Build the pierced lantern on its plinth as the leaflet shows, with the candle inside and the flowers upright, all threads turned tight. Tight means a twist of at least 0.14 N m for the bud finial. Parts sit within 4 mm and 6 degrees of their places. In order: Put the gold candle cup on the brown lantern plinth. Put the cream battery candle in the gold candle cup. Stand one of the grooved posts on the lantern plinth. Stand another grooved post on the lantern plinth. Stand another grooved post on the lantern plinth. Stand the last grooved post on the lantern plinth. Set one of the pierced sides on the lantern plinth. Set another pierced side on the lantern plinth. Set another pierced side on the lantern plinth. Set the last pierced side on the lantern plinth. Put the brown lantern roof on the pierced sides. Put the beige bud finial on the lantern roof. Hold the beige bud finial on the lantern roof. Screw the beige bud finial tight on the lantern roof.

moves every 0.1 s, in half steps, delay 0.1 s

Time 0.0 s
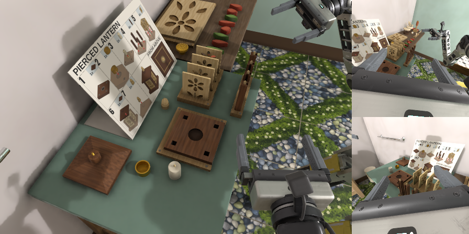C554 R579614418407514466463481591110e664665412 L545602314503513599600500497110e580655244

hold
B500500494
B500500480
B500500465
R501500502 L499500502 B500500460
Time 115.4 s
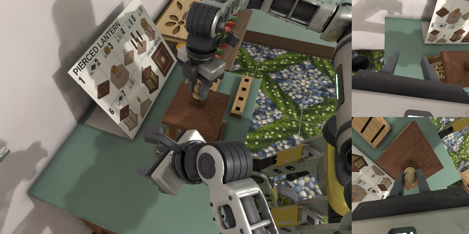C554 R514629364500600500561500420028e552590424 L485620313443571541558500582054e540599224

R500500500500606500500
R500500500499606502500
R501500498499608502500
R501500498498608499500
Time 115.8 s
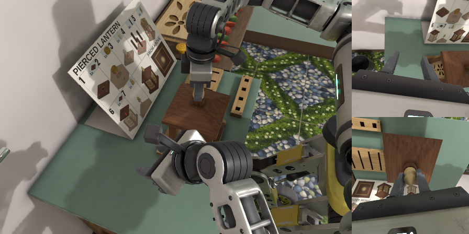C554 R514629364499600500485500401028e552587424 L485620313443571541558500582054e540599224

R501500498498606499500
R500500500498606501500
R500500500498608501500
R500500500498608499500
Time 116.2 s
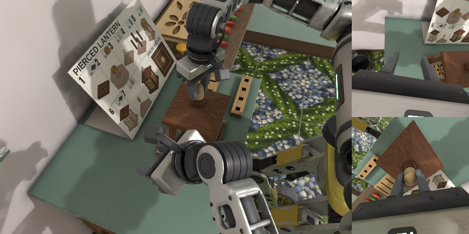C554 R514629364500600500417500444028e553585424 L485620313443571541558500582054e540599224

R499500498500606500500
R499500498499606502500
R500500500499608502500
R499500502500608500500
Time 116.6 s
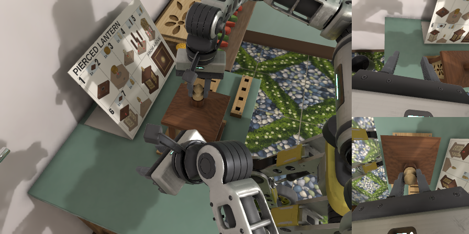C554 R514629364500600500402500522028e553583424 L485620313443571541558500582054e540599224

R500500500498608499500e504482499
R498500499499608502500
R500500500500606500500
R500500500498606499500
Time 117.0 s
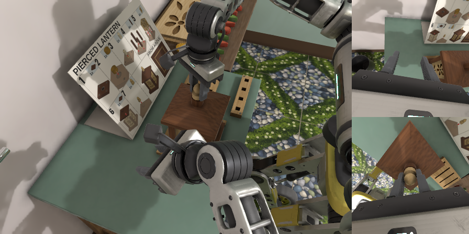C554 R514629364500600500450500587028e554580424 L485620313442571541558500582054e540599224

R500500500500608500500
R498500499500608500500
R498500499499606502500
R500500500499606502500
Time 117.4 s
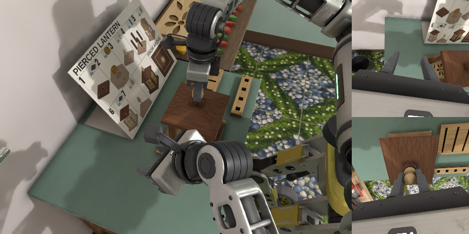C554 R514629364500600500530500595028e555577424 L485620313443571541558500582054e540599224

R500500500498608499500e507476496
R498500499498608499500
R498500499498606501500
R500500500499606502500
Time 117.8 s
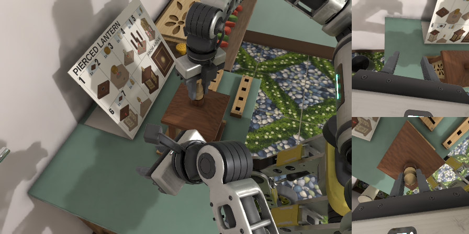C554 R514629364500600500590500543028e556572423 L485620313442571541558500582054e540599224

R500500500500600500500
R500500500500562500500
hold
hold
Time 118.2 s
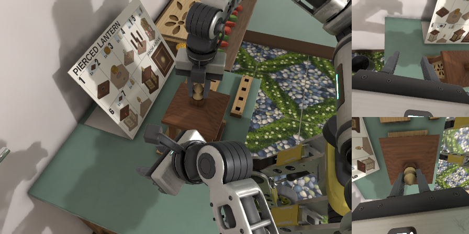C554 R514629364500600500598500478028e558568422 L485620313443571541558500582054e540599224

R500500500500500500500
R500500500500500500514
hold
hold
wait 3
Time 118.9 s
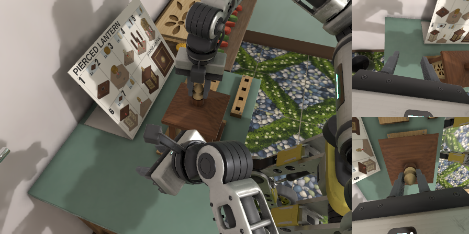C554 R514629364500600500597500477041e558568422 L485620313443571541558500582054e540599224

R500500500500494500500
R500500500500456500500
R500500500500414500500
R500500500500396500500
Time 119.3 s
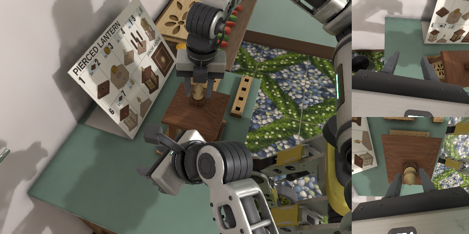C554 R514629364500600500600500500042e557569422 L485620313443571541558500582054e540599224

R500500500500394500500
R500500500502392501500
R500500500500392500500
R500500500500394500500
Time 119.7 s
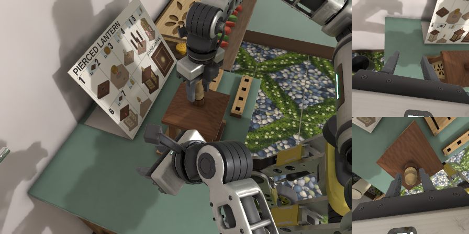C554 R514629364500600500568500574042e556574424 L485620313443571541558500582054e540599224

R500500500500394500500
R500502500502392501500
R500500500502392501500
R500500500500392500500
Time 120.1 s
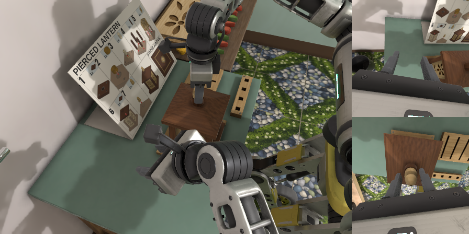C554 R514629364500600500492500600042e554578424 L485620313443571541558500582054e540599224

R500500500500394500500e498510501
R500500500500394500500
R500500500500392500500
R500502500500392500500
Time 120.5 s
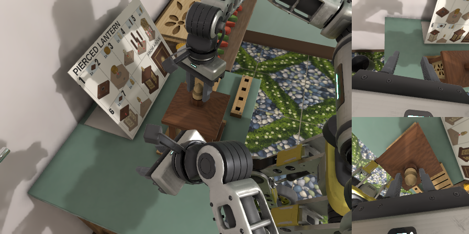C554 R514629364500600500422500562042e554581425 L485620313443571541558500582054e540599224

R500500500500394500500
R500500500502394501500
R500500500502392501500
R500500500500392500500
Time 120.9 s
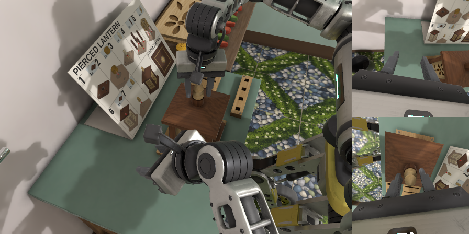C554 R514629364500600500401500485042e553584425 L485620313443571541558500582054e540599224

R501500498500394500500
R500500500500394500500
R500500500500392500500
R498500499502392501500
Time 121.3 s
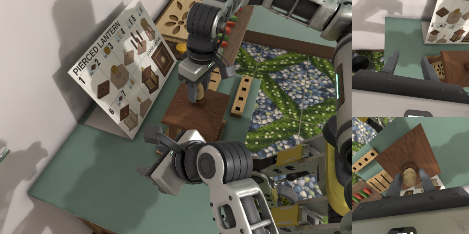C554 R514629364499600500444499417042e552587425 L485620313443571541558500582054e540599224

R500502500502394501500
R500500500500394500500
R500500500500394500500e500500500
R500500500502392501500
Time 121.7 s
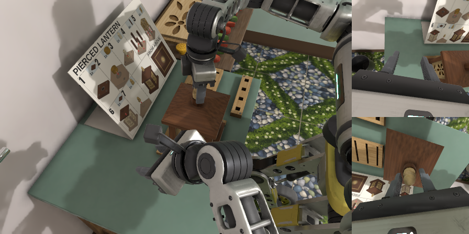C554 R514629364499600499522499403042e552589425 L485620313443571541558500582054e540599224

R500500500502400501500
R500500500500438500500
hold
hold
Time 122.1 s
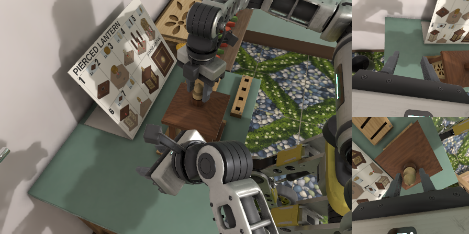C554 R514629364499600499573500431042e552590424 L485620313443571541558500582054e540599224

hold
R500500500500500500460
R500500500500500500460
R500500500500500500469
hold
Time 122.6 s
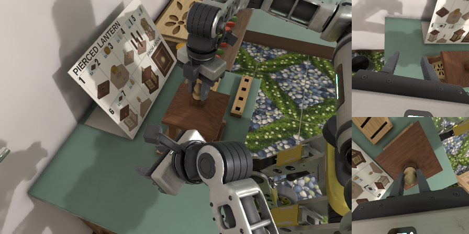C554 R514629364499600499573500431029e552590425 L485620313443571541558500582054e540599224

R500500500500524500500
R500500500500568500500
R500500500500598500500
R500500500500606500500
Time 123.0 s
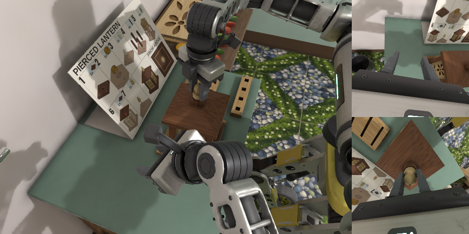C554 R514629364499600500554500416029e552589424 L485620313443571541558500582054e540599224

R500500500498608499500
R501500498498608499500
R501500498498608499500
R501500498498606499500
